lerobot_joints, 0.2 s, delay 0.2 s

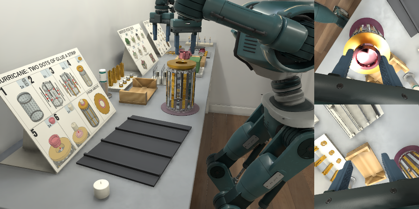R joints 101 63 -82 99 -82 106 -25, 446 -336 259, 1 0 -100, -89 46 -1, 60. L joints 109 4 -87 97 -71 92 19, 343 -66 253, 0 0 -100, 97 26 0, 52. Torso joints 369. Base. Camera 397 949 459, 5 -92 -40, -100 -5 0
{"right_j1.pos": 101.1, "right_j2.pos": 63.1, "right_j3.pos": -82.0, "right_j4.pos": 99.0, "right_j5.pos": -82.1, "right_j6.pos": 106.1, "right_j7.pos": -25.2, "right_grip.pos": 54, "left_j1.pos": 108.8, "left_j2.pos": 4.5, "left_j3.pos": -87.0, "left_j4.pos": 97.3, "left_j5.pos": -70.6, "left_j6.pos": 92.1, "left_j7.pos": 18.7, "left_grip.pos": 48, "t1.pos": 368.6, "forward.pos": 0.0, "left.pos": 0.0, "turn_left.pos": 0.0}

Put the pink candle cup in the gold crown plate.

{"right_j1.pos": 101.1, "right_j2.pos": 63.1, "right_j3.pos": -82.0, "right_j4.pos": 99.0, "right_j5.pos": -82.1, "right_j6.pos": 106.1, "right_j7.pos": -25.2, "right_grip.pos": 54, "left_j1.pos": 107.3, "left_j2.pos": 0.9, "left_j3.pos": -89.1, "left_j4.pos": 93.5, "left_j5.pos": -72.9, "left_j6.pos": 90.9, "left_j7.pos": 17.8, "left_grip.pos": 41, "t1.pos": 368.6, "forward.pos": 0.0, "left.pos": 0.0, "turn_left.pos": 0.0}
